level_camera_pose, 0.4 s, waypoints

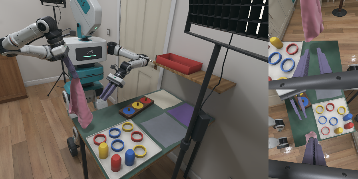R -282 342 735, 34 94 9, 25 0 -97, 2. L -161 539 845, -51 67 -54, -73 0 69, 24. Base. Camera 723, 4 48 88, 100 -8 0
R430585434534594509525500403002 L460635461449567446427500569024 B500500500

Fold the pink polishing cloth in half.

R430586434533594509546491412000 L460635461449567446427500568024
